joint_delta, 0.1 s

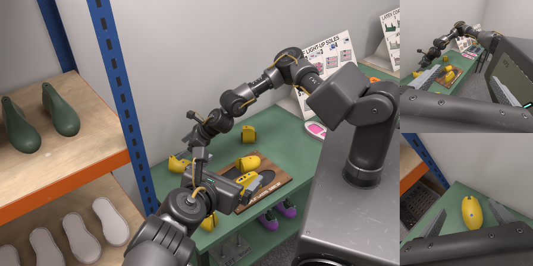R joints 91 56 -115 104 -21 -27 -71, 651 -341 116, 72 18 -67, 24 -97 0, 93. L joints 137 51 -114 144 0 14 -70, 297 43 474, -10 -94 -33, -99 13 -9, 110. Torso joints 781. Base. Camera 97 551 1019, 36 -69 -62, -91 -41 -8

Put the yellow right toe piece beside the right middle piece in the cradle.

R480490499484523485491500 L500500500501500500500500 B500500500
